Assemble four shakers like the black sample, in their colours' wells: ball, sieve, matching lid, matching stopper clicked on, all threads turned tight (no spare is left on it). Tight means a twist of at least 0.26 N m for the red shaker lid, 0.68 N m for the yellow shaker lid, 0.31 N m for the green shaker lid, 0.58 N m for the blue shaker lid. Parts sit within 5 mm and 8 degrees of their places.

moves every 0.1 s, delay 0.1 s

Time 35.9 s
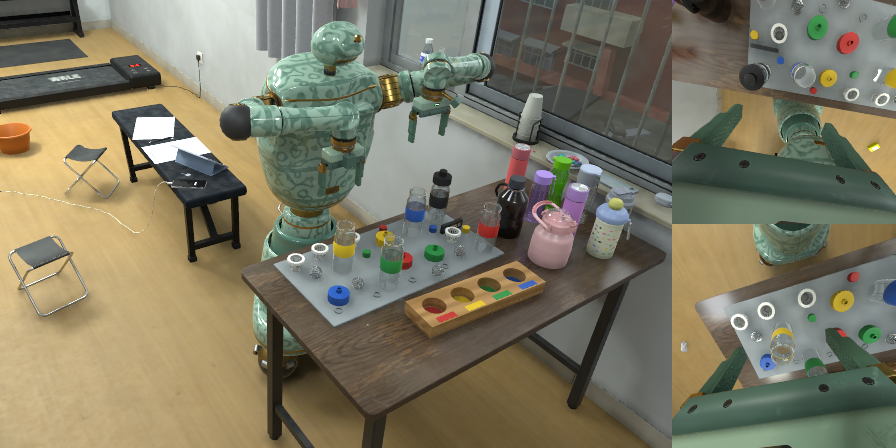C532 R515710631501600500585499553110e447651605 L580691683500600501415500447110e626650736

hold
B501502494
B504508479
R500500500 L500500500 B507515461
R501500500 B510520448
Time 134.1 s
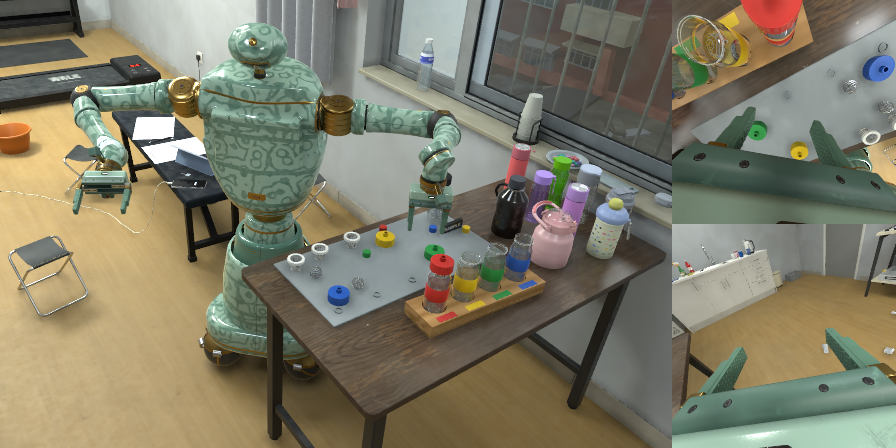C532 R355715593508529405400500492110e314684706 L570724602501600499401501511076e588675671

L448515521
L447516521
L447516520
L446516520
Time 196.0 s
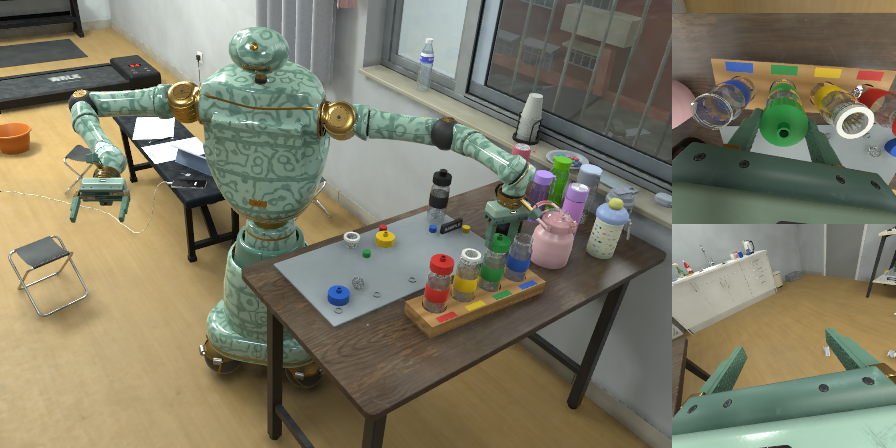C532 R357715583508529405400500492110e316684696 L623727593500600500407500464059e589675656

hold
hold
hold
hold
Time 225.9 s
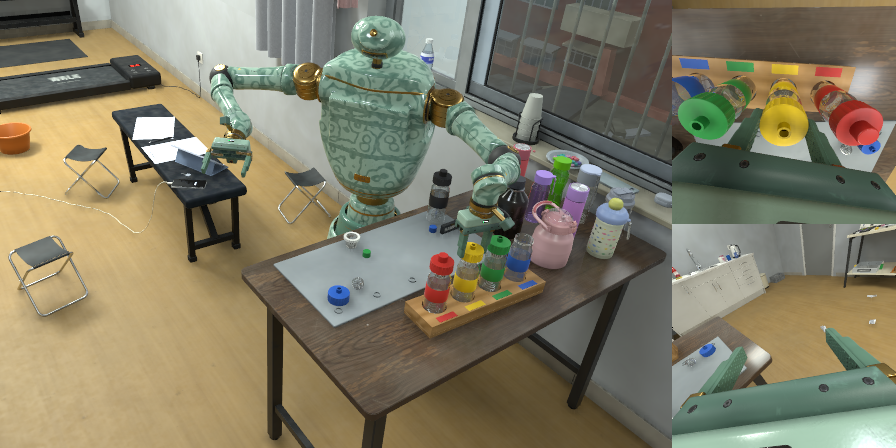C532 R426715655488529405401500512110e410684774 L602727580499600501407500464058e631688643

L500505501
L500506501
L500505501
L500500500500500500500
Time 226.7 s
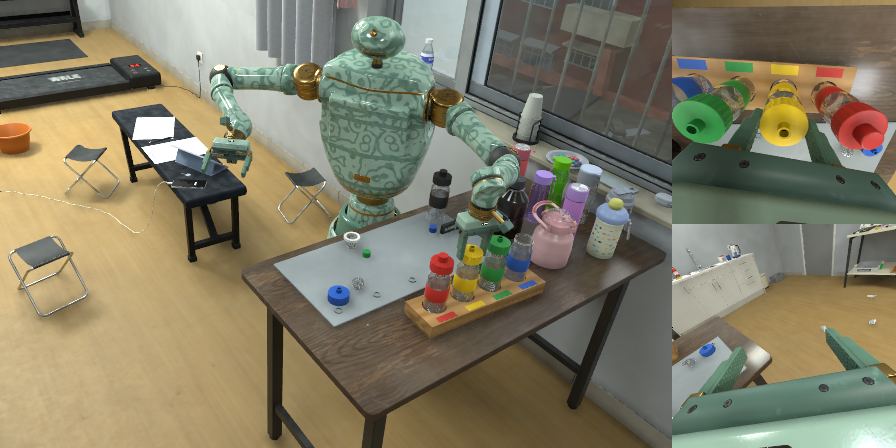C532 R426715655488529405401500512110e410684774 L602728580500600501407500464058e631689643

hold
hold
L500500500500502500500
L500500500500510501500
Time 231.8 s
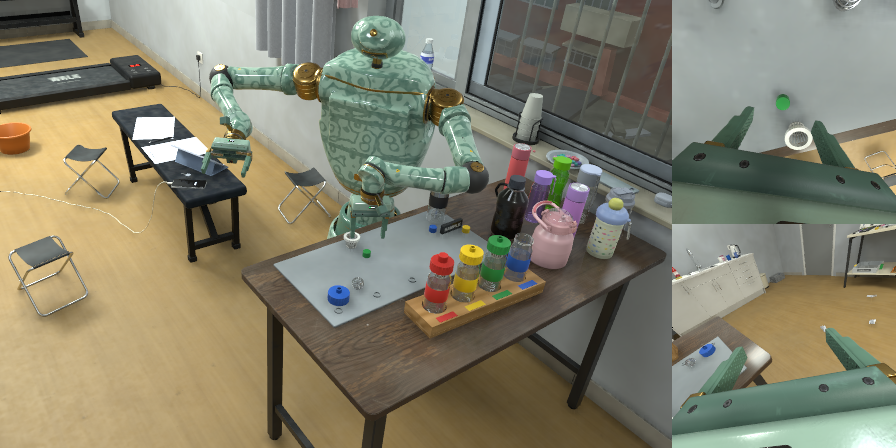C532 R426715655488529405401500512110e410684774 L538753634500600501400500493080e610701640

hold
hold
L501508499500500501471
L502517498
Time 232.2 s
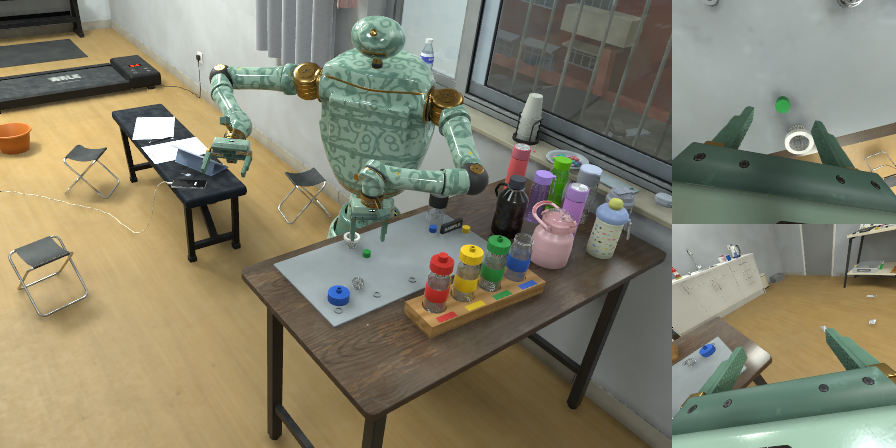C532 R426715655488529405401500512110e410684774 L538755634499600500400499493080e610702640

L502523498
L501524499
L500521500
L500515500
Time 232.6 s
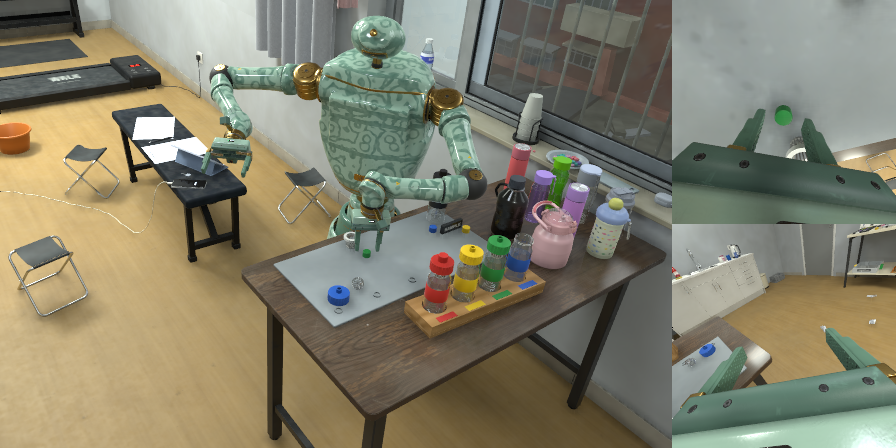C532 R426715655488529405401500512110e410684774 L539765633499600501400499493051e610707642

L500507500
hold
hold
L500500501500500500460
L500500501500500499460
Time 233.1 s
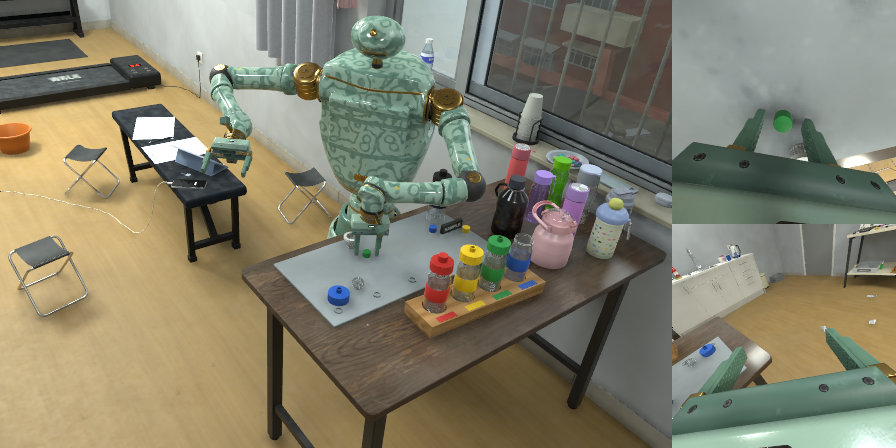C532 R426715655488529405401500512110e410684774 L538767633498600501400499493051e610709643

L500500501500500499461
L501499500
hold
hold
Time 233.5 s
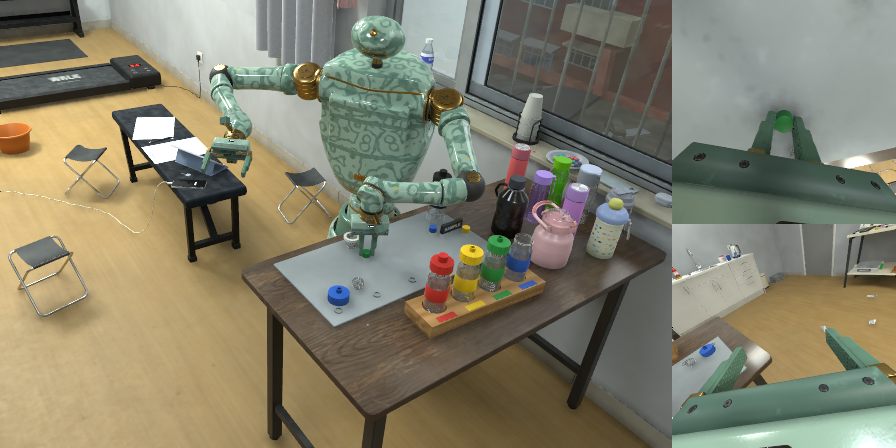C532 R426715655488529405401500512110e410684774 L538768633499600501400499493024e610709643

hold
L500487500
L502475499e504489496
L514468494
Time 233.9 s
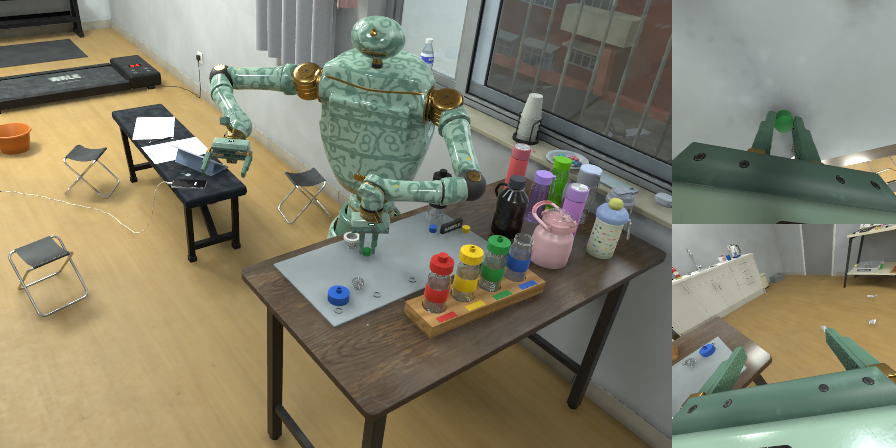C532 R426715655488529405401500512110e410684774 L539764633499600500400499493024e610708643

L527467488
L537469482500500500500
L542471480
L543473480
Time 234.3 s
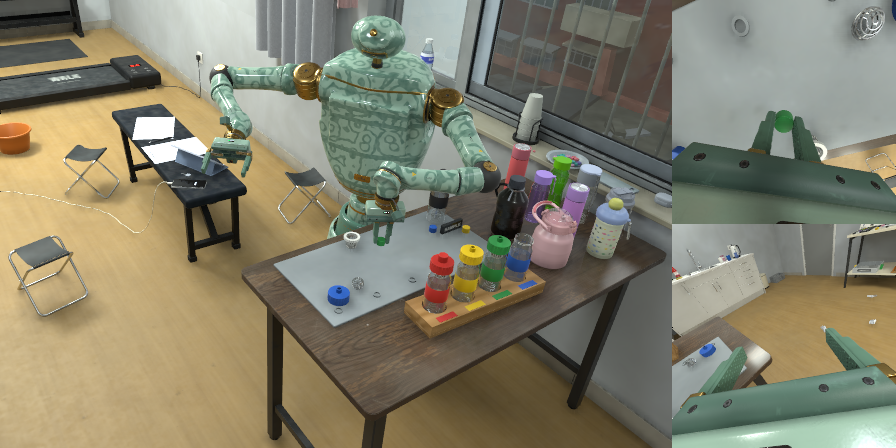C532 R426715655488529405401500512110e410684774 L550752627499600500400499493024e619701642

L543473480
L544473479
L544473479
L543473479e527487512
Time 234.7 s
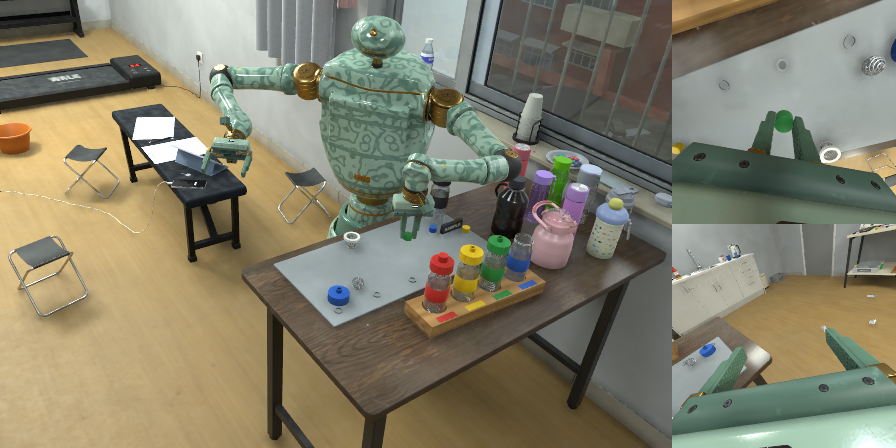C532 R426715655488529405401500512110e410684774 L568740619499600500400499493024e633692645

L543473480500500500500
L543473480
L544472479
L543474480
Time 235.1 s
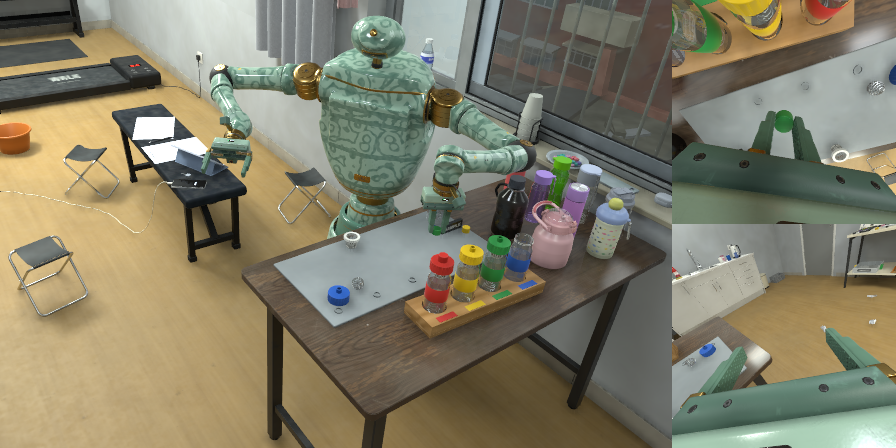C532 R426715655488529405401500512110e410684774 L586729611498600500400498493024e644687651

L543473480
L543473480
L543473480
L543474480
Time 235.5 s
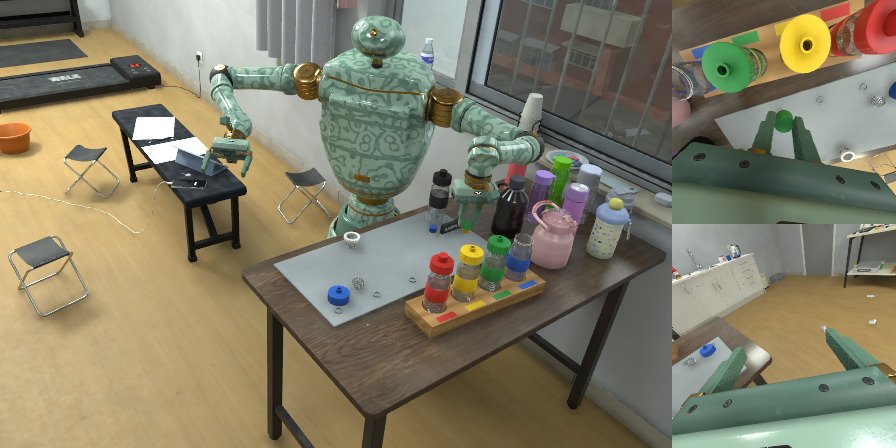C532 R426715655488529405401500512110e410684774 L604718602499600500400499493024e650681655

L542476480
L537489482
L529504486
L517516492
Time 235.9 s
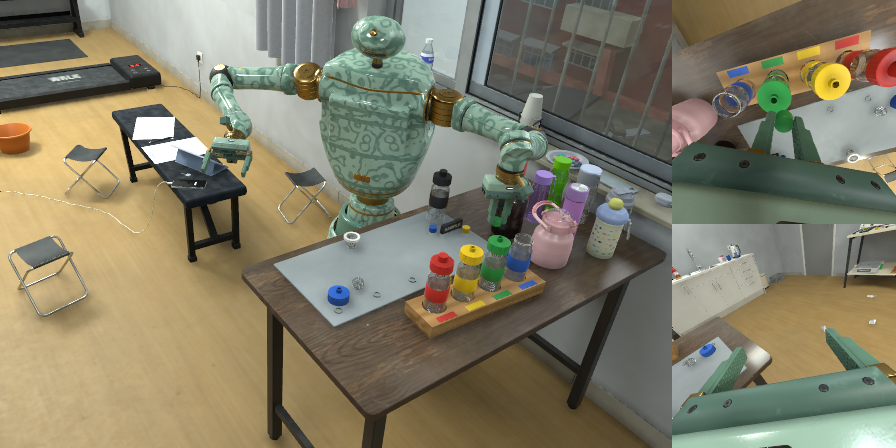C532 R426715655488529405401500512110e410684774 L621711595499600500400499493024e651678656

L507520497499500498500
L501514500
hold
L500500500
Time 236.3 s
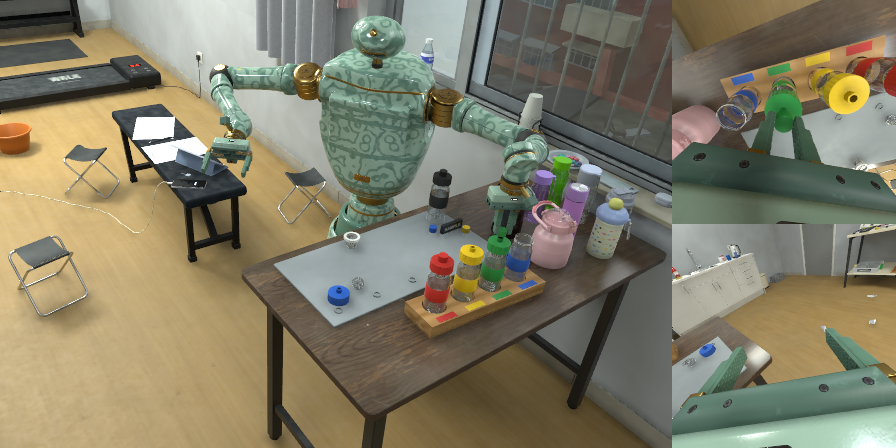C532 R426715655488529405401500512110e410684774 L623717593500600500400500493024e652680657

hold
hold
L500502501
L501503502
L501505501
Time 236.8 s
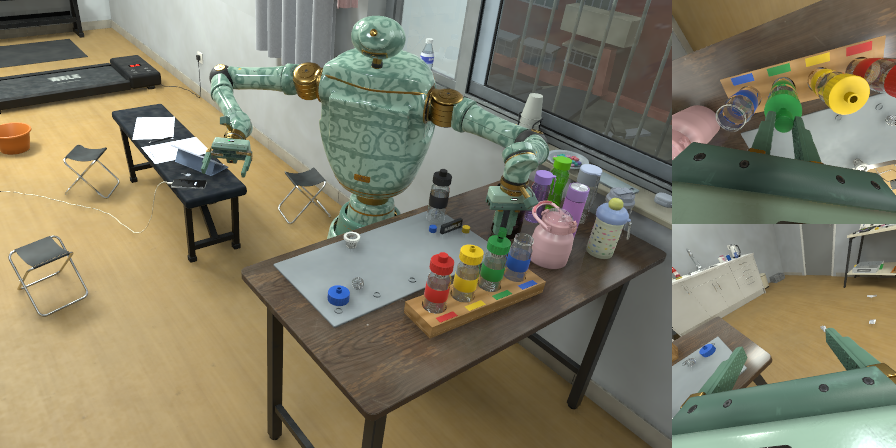C532 R426715655488529405401500512110e410684774 L624718593500600500400500493024e652680657

L501505500
L500505500
L500505501
L500506501
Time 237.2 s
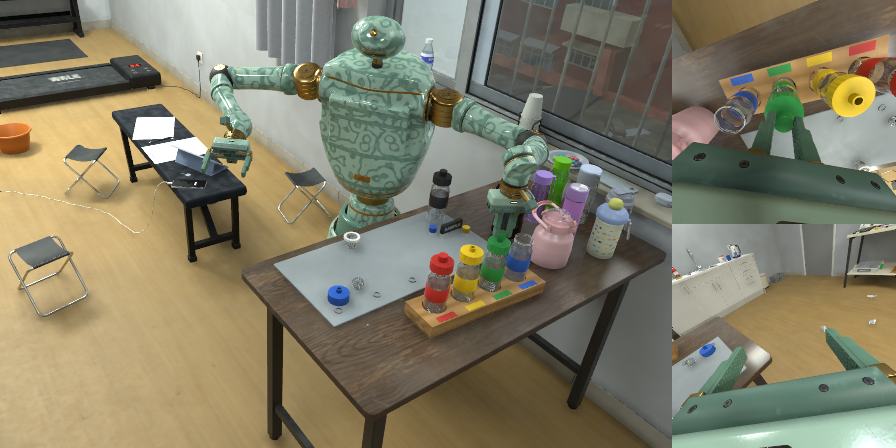C532 R426715655488529405401500512110e410684774 L624720593500600500400500493024e653681657

L500506500
L500505500
L500505501
L500506501
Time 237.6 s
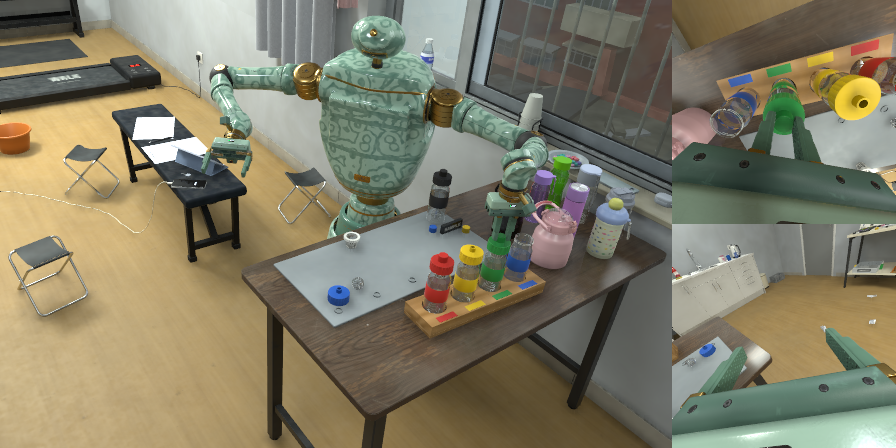C532 R426715655488529405401500512110e410684774 L624722593500600500400500493024e653682658

L500508500
L500511500
L501513500
hold
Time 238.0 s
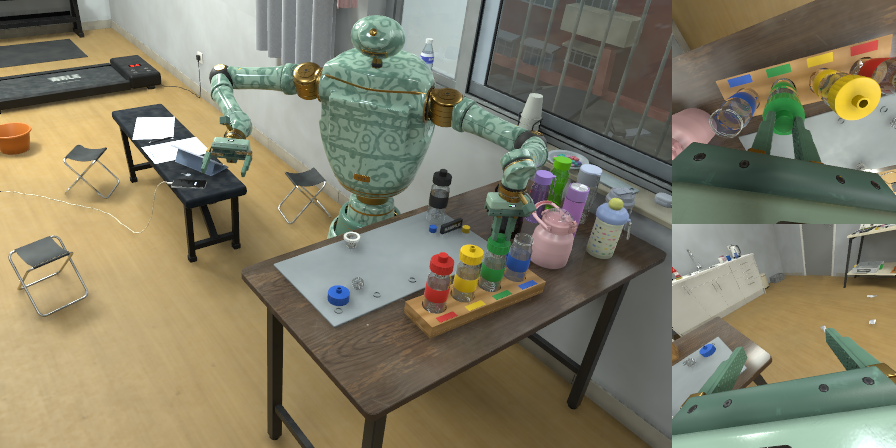C532 R426715655488529405401500512110e410684774 L624722594500600499400500493024e653682658

L501501499
hold
hold
hold
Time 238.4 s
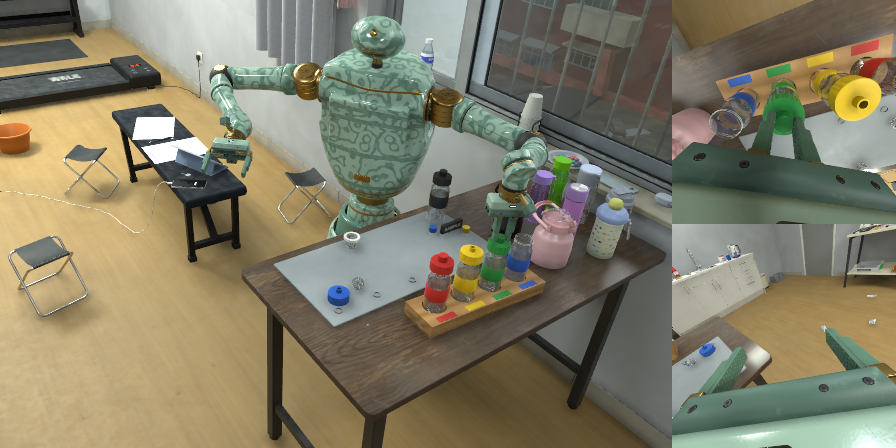C532 R426715654488529405401500512110e410684774 L624722593500600500400500493024e653682657

hold
hold
L500501501500500500524
hold
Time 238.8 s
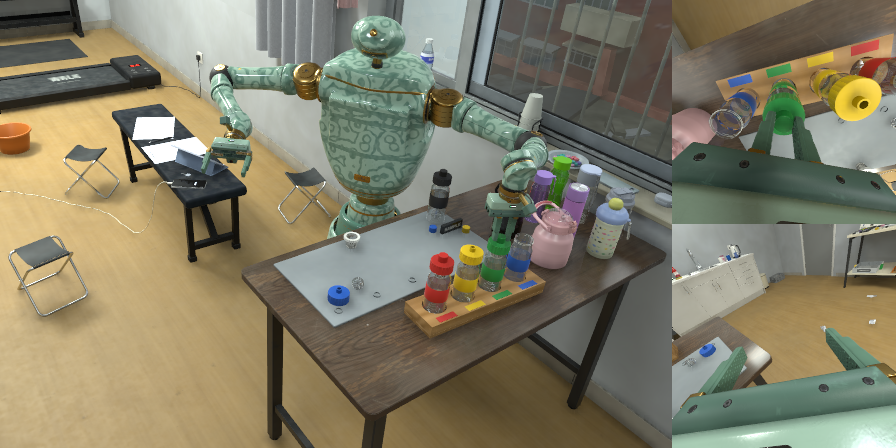C532 R426715655488529405401500512110e410684774 L624722593500600500400500493024e653682658

hold
hold
hold
hold
L500487501500500500516
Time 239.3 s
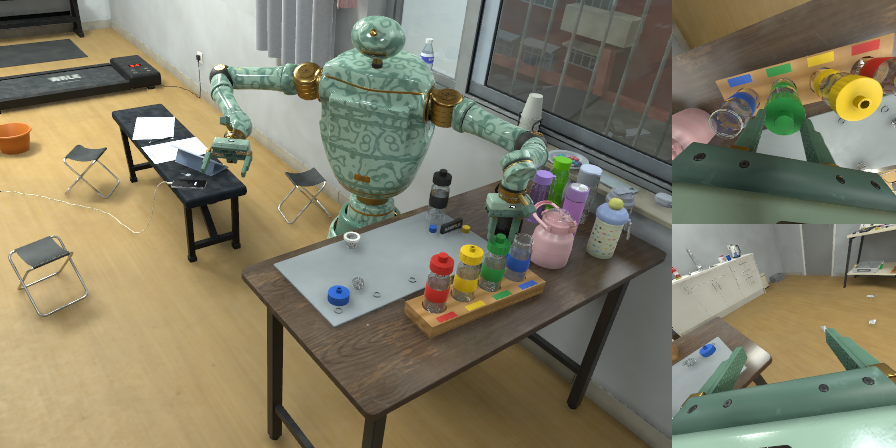C532 R426715655488529405401500512110e410684774 L624723594500600500400500493048e653682658

L497475501
L486467501500501500500
L473469500500502500500
L460483500500502500500
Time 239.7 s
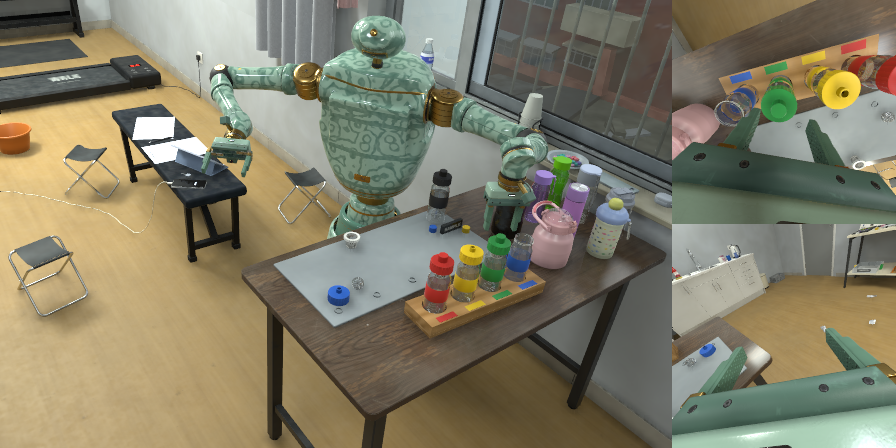C532 R426714655488529405401500513110e410684774 L620713594500600500400500494064e652679656

L451499501500503500500
L447510501
L446512500500502500500
L447512501500503500500
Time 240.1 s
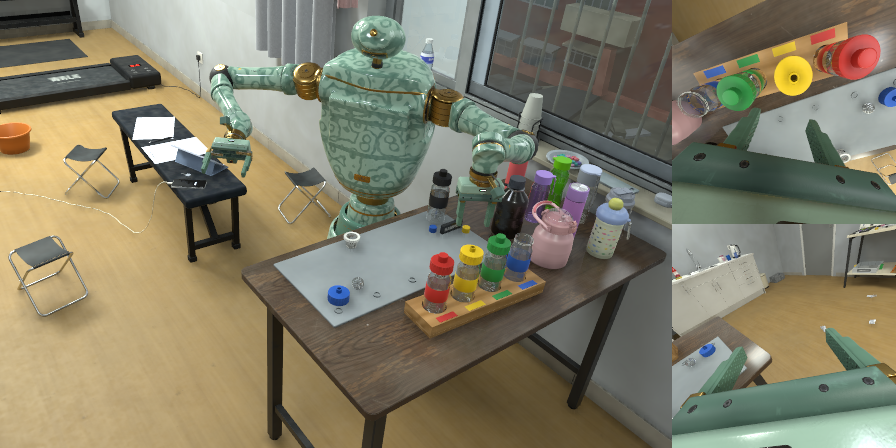C532 R426715655488529405401500513110e410684774 L600713593500600500400500497064e643678649

L448512501500503500500
L448513501500502500500
L447513501500502500500e463509486
L447512501500502501500e461510487
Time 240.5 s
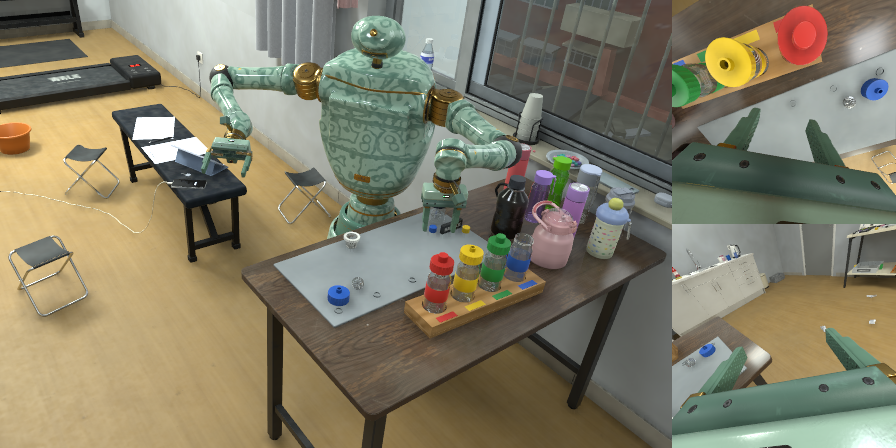C532 R426715655488529405401500513110e410684774 L578718593501600500400501501064e630680642

L447512501500503501500
L447512501
L448513501499502500500
L449515501499502500500
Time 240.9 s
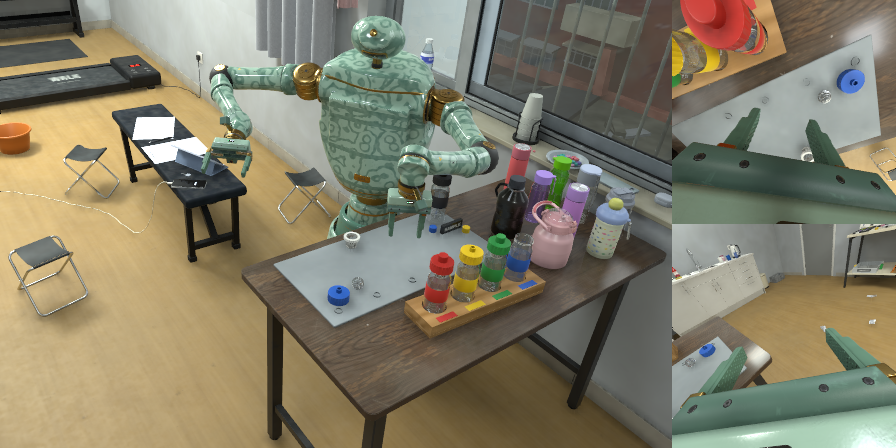C532 R426715655488529405401500513110e410684774 L553724593501600500400501505064e608683636

L451519501499503501500
L456528501500503501500
L464537500
L475543500499502500500
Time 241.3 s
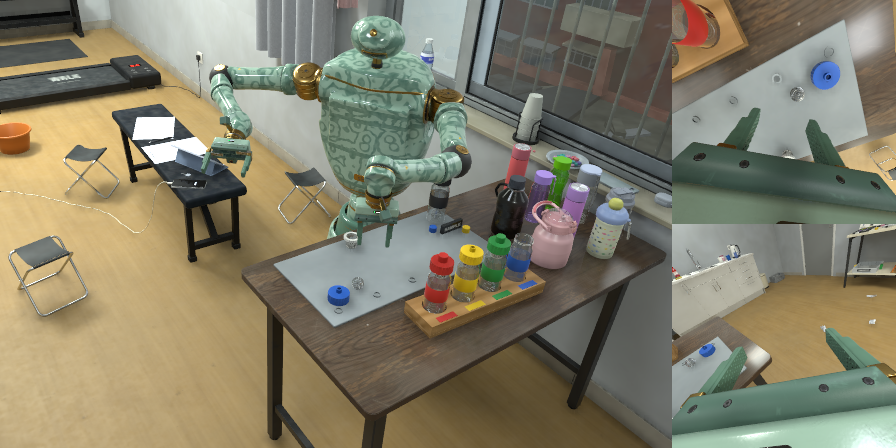C532 R426715655488529405401500513110e410684774 L536733593501600501400501508064e594687636

L485543500499503500500
L494537499
L499528499
L501515500
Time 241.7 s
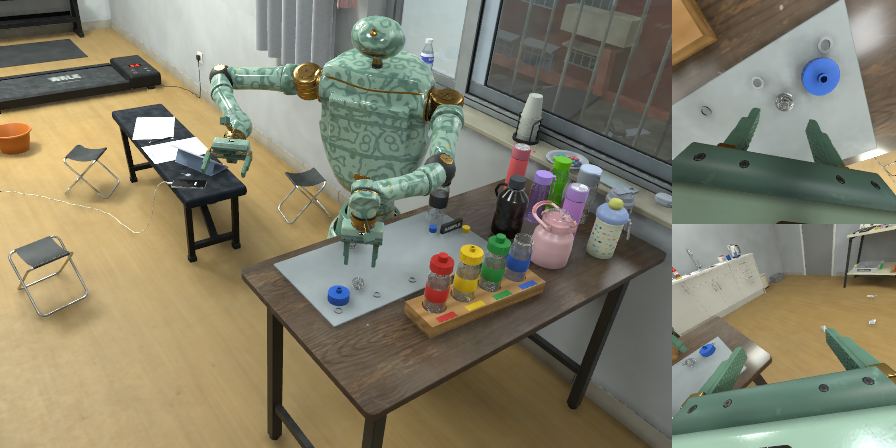C532 R426715655488529405401500513110e410684774 L530750592501600501401501510064e585695639

hold
L501500500
hold
L501501500
L500508498
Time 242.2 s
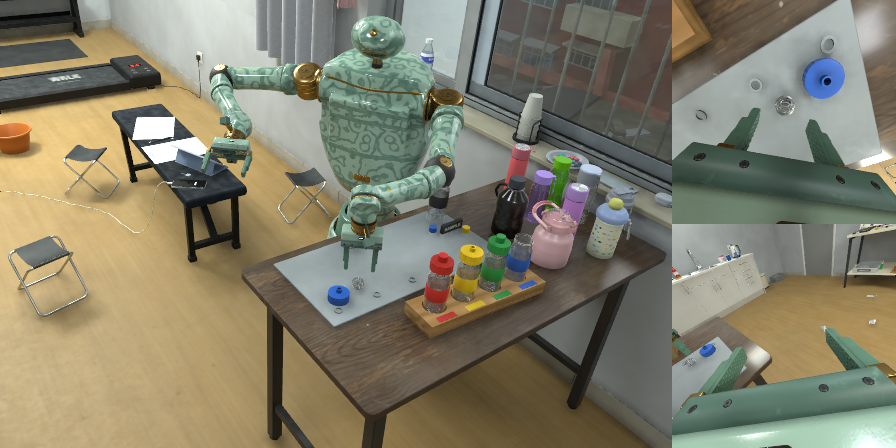C532 R426715655488529405401500512110e410684774 L530752592501600500401501511064e585697639

L500517497
L500525498
L500527499
L501524500
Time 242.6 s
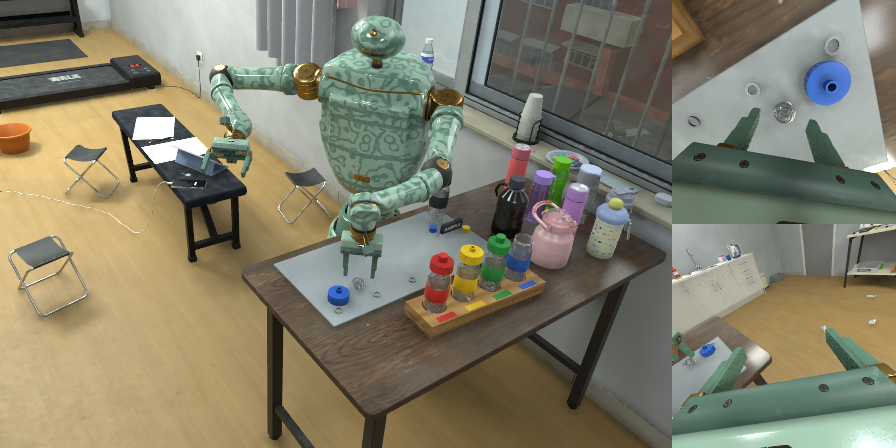C532 R426715655488529405401500513110e410684774 L530759592501600500401501511064e583699640

L501517500
L500508501
L500503501
hold
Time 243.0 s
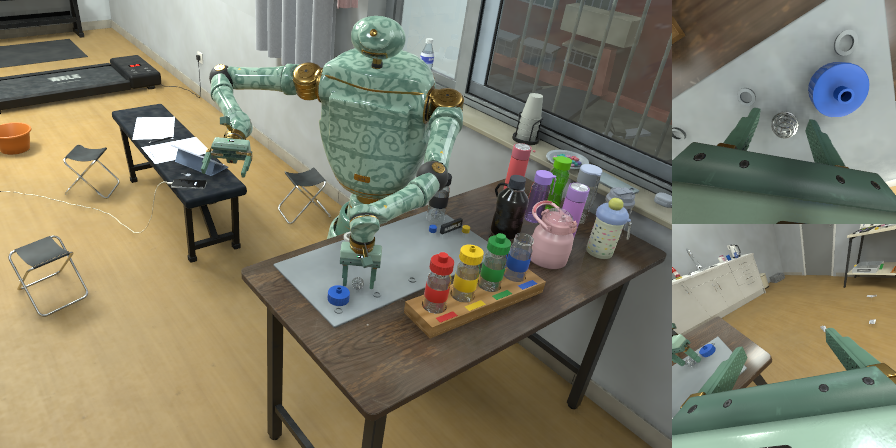C532 R426715655488529405401500512110e410684774 L530767592501600500401501511064e581703642

hold
L500499500500500500460
L500499500500500500460
L500499500500500501460
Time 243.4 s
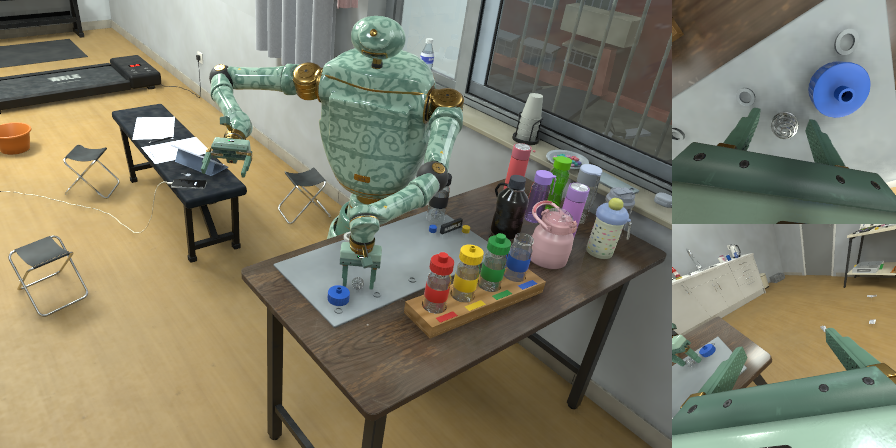C532 R426715655488529405401500512110e410684774 L530767591501600500401501511058e581703642

L500499501500500501466
L501499501500500500500
hold
hold
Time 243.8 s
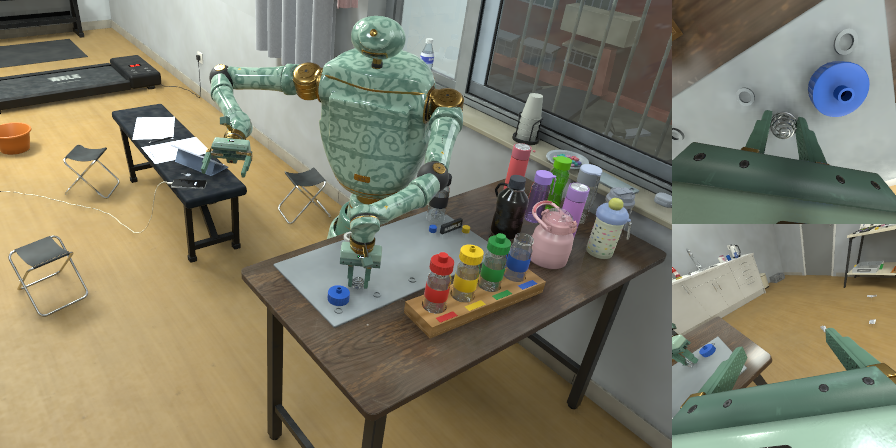C532 R426715655488529405401500512110e410684774 L530767592500600500401500511033e581703642

hold
L500487500
L501474500
L504460501
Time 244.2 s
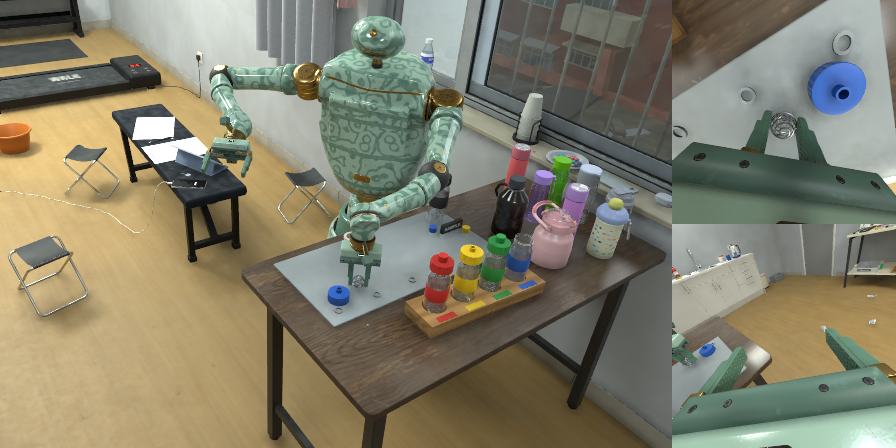C532 R426715655488529405401500512110e410684774 L530763591500600500401500511033e582702642

L510454503
L520452506500500500500
L530456508
L540465511
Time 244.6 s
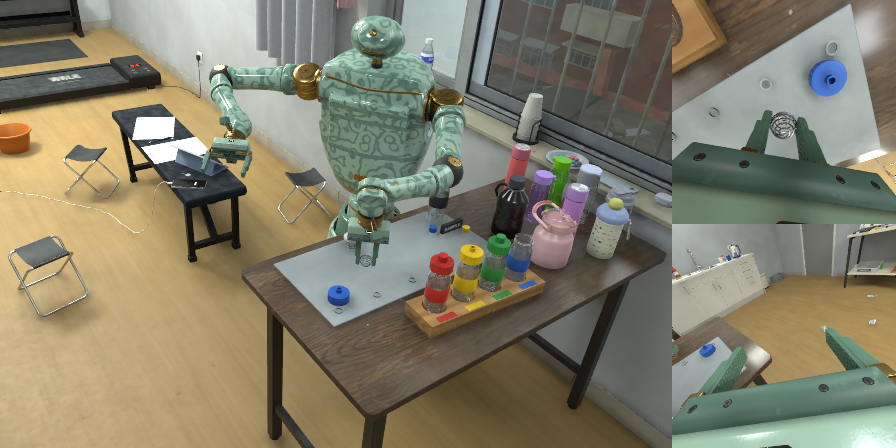C532 R426715655488529405401500512110e410684774 L536745593500600499401500511033e590696638

L546474512
L551483514
L553487514
L554489514
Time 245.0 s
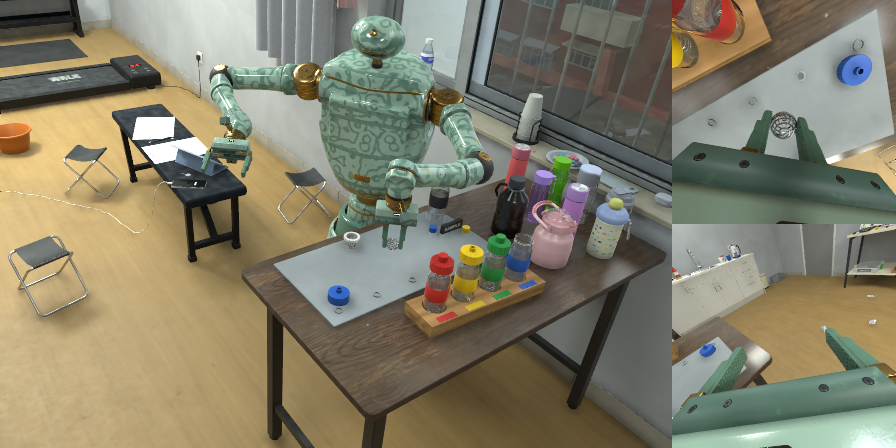C532 R426715655488529405401500512110e410684774 L555735598500600499401500511033e611692638

L554489514
L554490514
L554490514
L554489513
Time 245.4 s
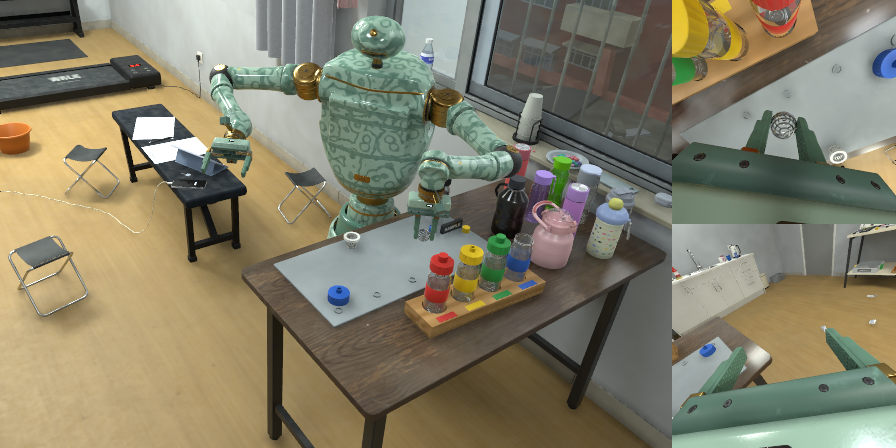C532 R426715655488529405401500512110e410684774 L576731604500600499401500511033e632688644

L554489511
L554489510
L555490508
L555490506
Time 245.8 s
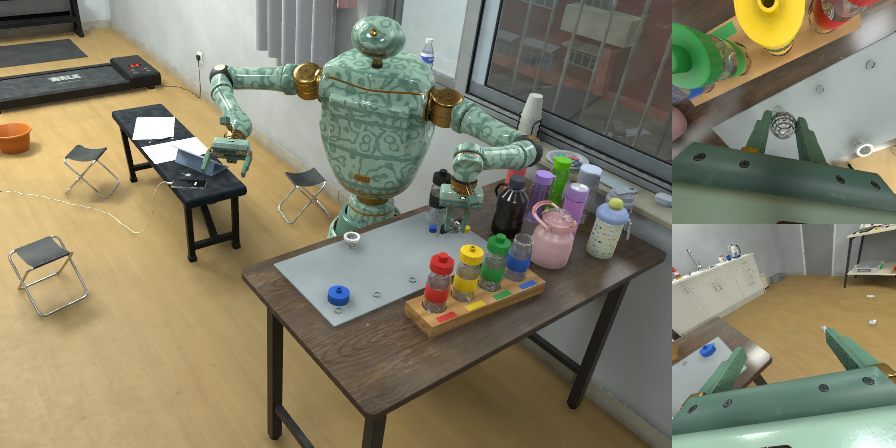C532 R426715655488529405401500512110e410684774 L598726609500600499401500511033e650684655

L555489504
L554489500
L555489496
L554489492
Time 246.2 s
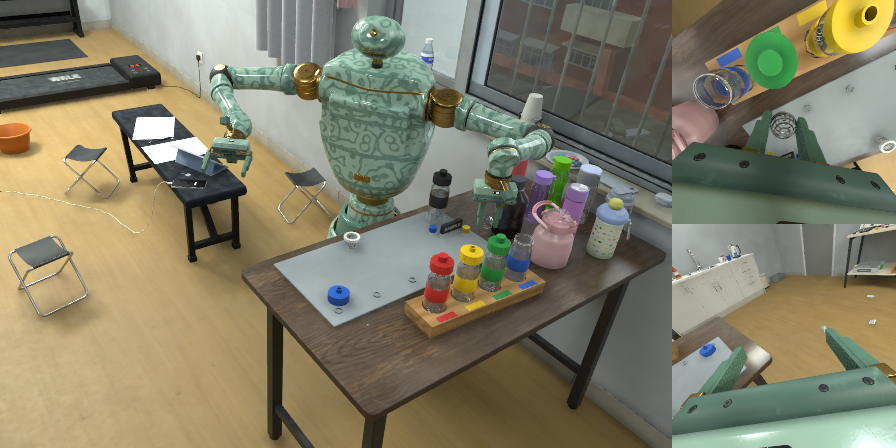C532 R426715655488529405401500512110e410684774 L621722610500600500401500511033e661680667

L552491490
L546497489
L537504491
L522513495
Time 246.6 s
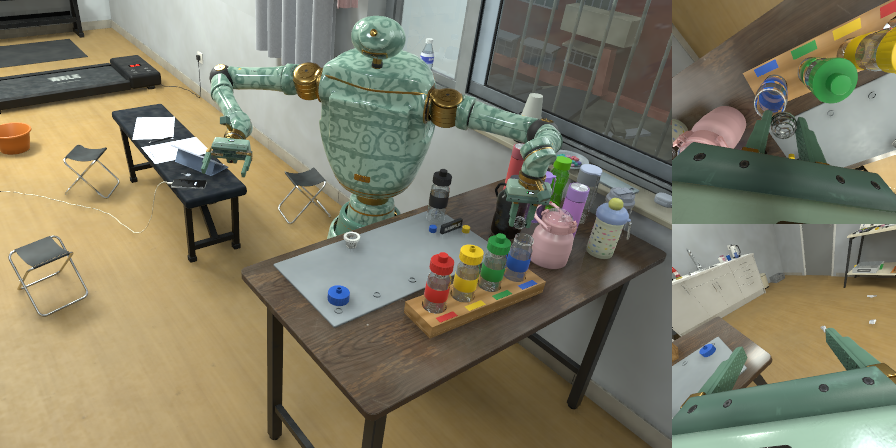C532 R426715655488529405401500512110e410684774 L641719607500600500401500511033e665678672

L508517498
L501512500
hold
hold
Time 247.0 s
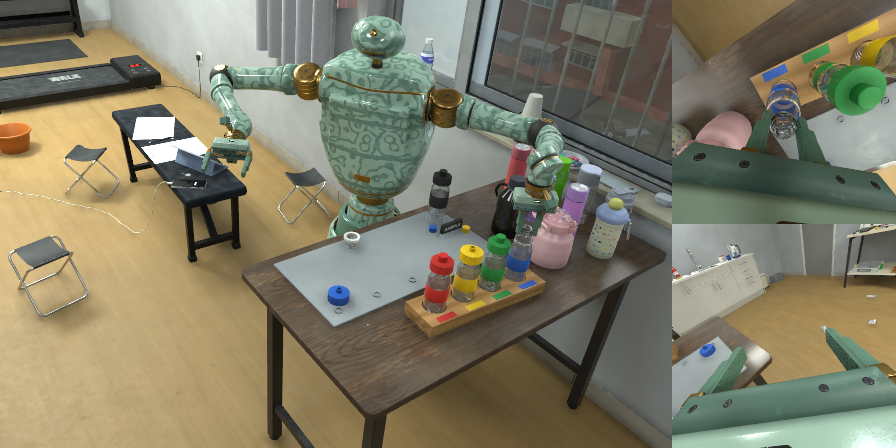C532 R426715655488529405401500512110e410684774 L645725606501600500401501511033e666678674

L500500500
L500501500
L500505500
L500508500
L501506500
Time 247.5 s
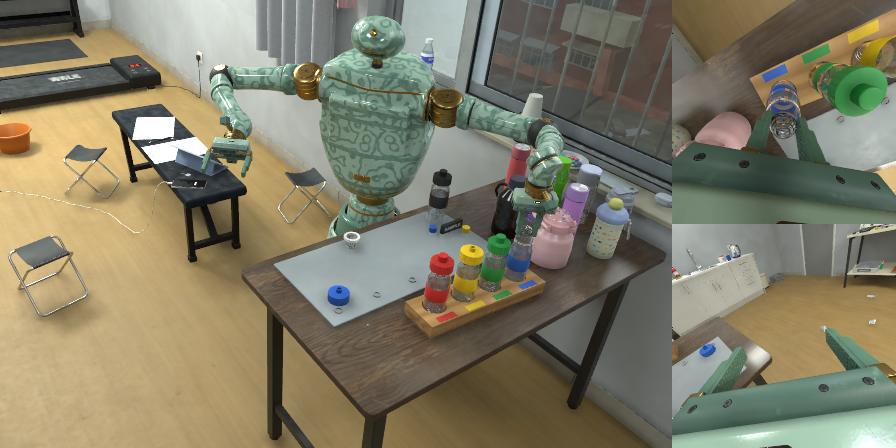C532 R426715655488529405401500512110e410684774 L645726606501600500401501511033e666678674

L500502500
hold
hold
L500499500500500500527
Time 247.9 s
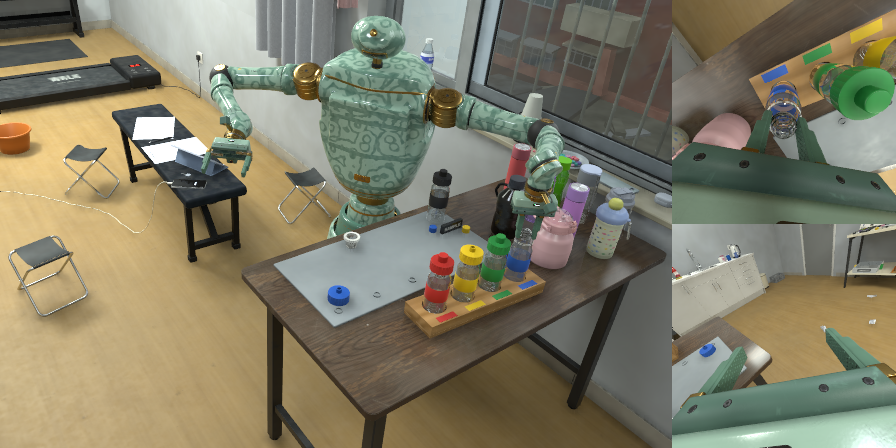C532 R426715655488529405401500512110e410684774 L645727605501600500401501511033e666679674

hold
hold
L500500501
hold
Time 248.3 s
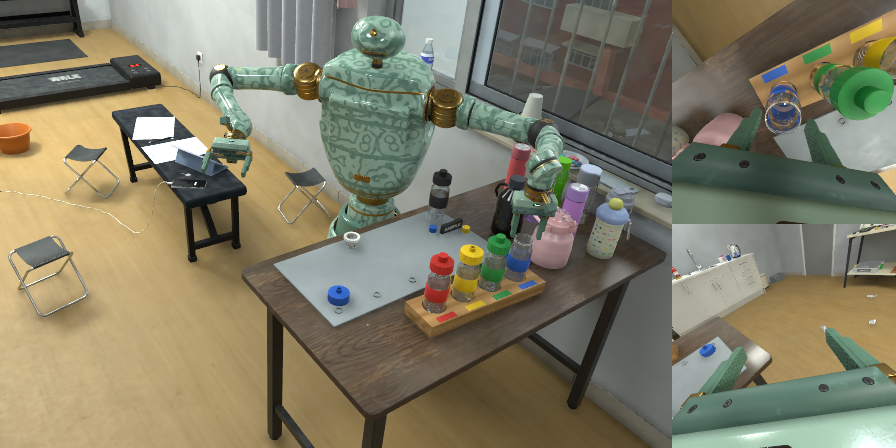C532 R426715655488529405401500512110e410684774 L645727605501600500401501511060e666679674

hold
hold
hold
hold
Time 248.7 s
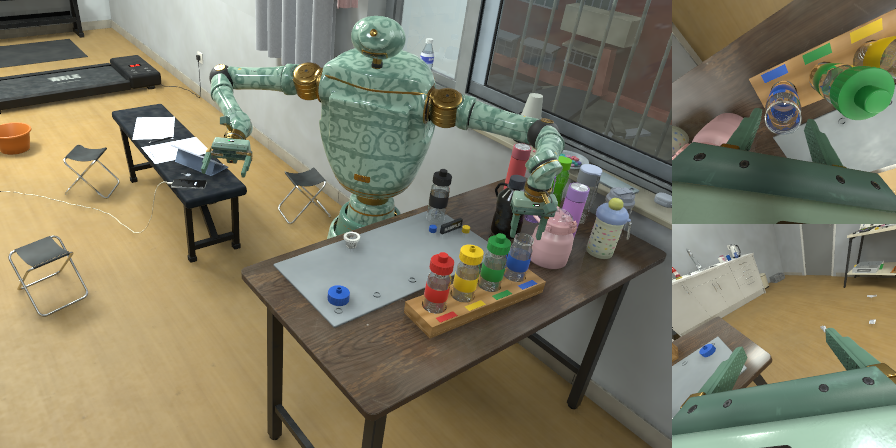C532 R426715655488529405401500512110e410684774 L645727606501600500401501511060e666679674

hold
L500497500499500500516
L497488501
L491480504
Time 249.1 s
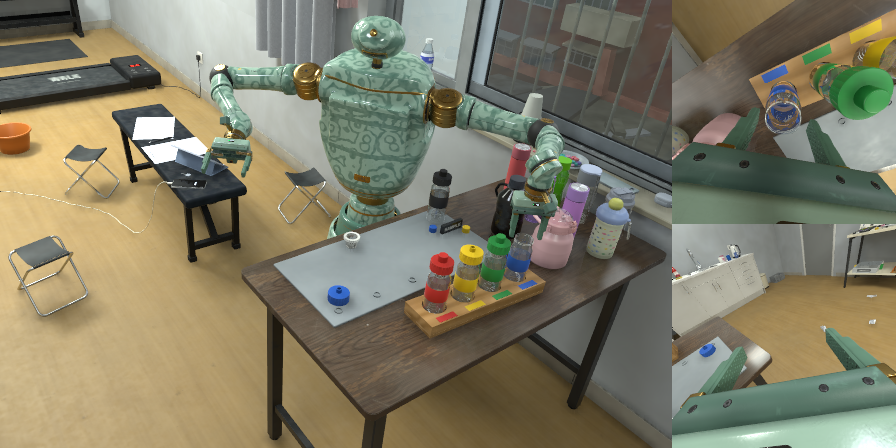C532 R426715655488529405401500512110e410684774 L645727605501600500401501511076e666679674

L475486509
L459498514
L449505518
L447506519501500501500
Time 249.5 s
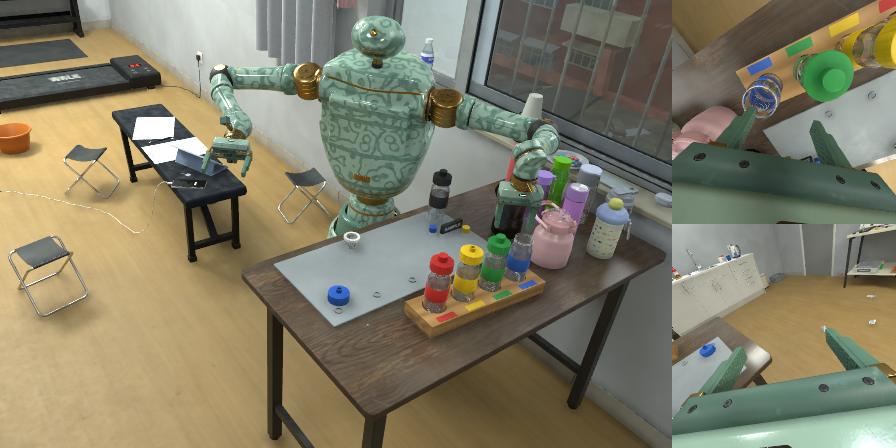C532 R426715655488529405401500513110e410684774 L633723609501600499401501511076e666678673

L446506519
L447506519
L446507519
L446507519
